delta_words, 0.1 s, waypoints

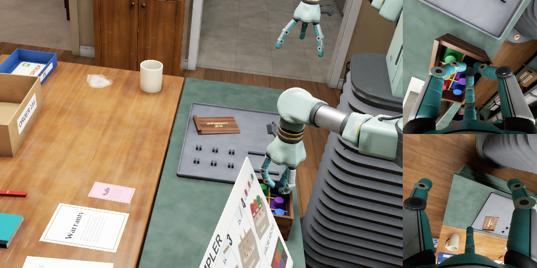R 402 615 1497, 0 100 0, -25 0 -97, 142, tips 0 -82 147, 71 41 147, -71 41 147. L 273 758 909, 2 100 0, 67 -2 74, 17, tips 0 16 146, 14 -8 146, -15 -9 146. Base. Camera 1635, 5 56 82, 100 -10 0

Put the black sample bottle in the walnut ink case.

R right 0 tipaway 0 L left 1 down 11 near 1 tipaway 1 tipright 1 close 14t500481490i474514482m525515482 B501500500
